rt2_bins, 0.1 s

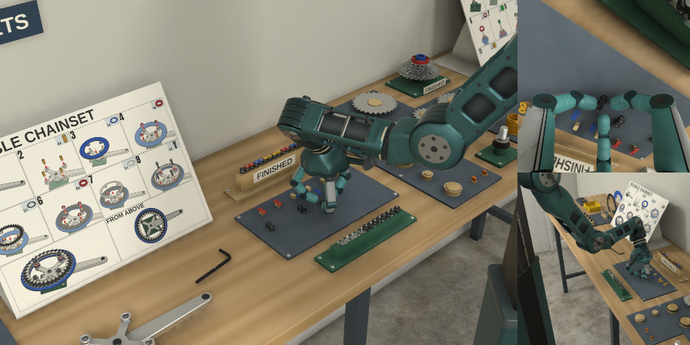R 306 353 8, 0 0 -100, -70 71 0, 22, tips 0 -20 136, 17 10 136, -17 10 136. Base. Camera -808 364 843, 82 9 -56, 9 -100 -3

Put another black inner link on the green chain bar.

0 128 128 126 128 128 128 217 128 128 128 128 128 128 128 128 128 128 128 128
